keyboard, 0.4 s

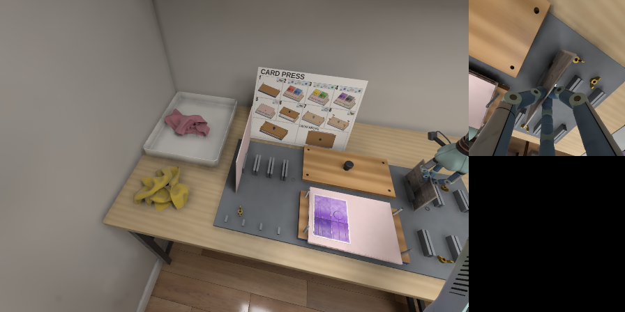R 657 621 391, 0 100 0, 97 0 -22, 1, tips 0 -10 146, 6 4 146, -6 4 146. Base. Camera 738, 0 79 61, 100 0 0

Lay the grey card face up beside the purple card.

> r7 x1 thumb 0 1 -1 index -1 0 0 middle 1 -2 -1
